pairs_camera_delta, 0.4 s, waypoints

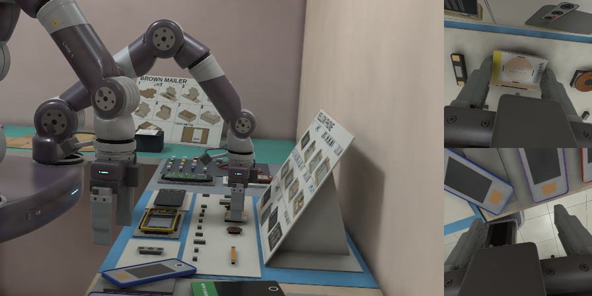R -185 136 1008, -5 98 19, -18 18 -97, 94. L 38 158 1482, -5 98 19, -10 18 -98, 67. Base. Camera 455, 5 -98 -19

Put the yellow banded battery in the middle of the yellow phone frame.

R: position x=+0 y=+0 z=+0 | L: position x=+0 y=-8 z=-2 grip=-2 | base forward=+0 left=+0 turn_left=+0.0
